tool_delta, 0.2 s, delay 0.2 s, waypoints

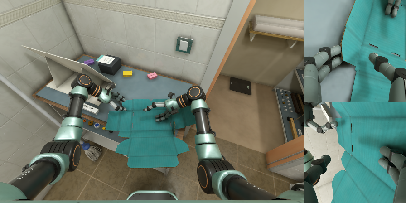R 2 587 378, -84 53 -8, 53 84 5, 88, tips 0 -54 146, 12 52 147, -12 52 147. L -161 609 452, 69 72 2, 25 -21 -95, 49, tips 0 34 146, 12 -32 147, -12 -32 147. Base. Head 0 52. Camera 657, 0 79 62, 100 0 0

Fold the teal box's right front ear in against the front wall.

R500513506501499501530t500500500i500529492m500529492 L502556495500501517501t500501500i500499500m500499500 B500500500
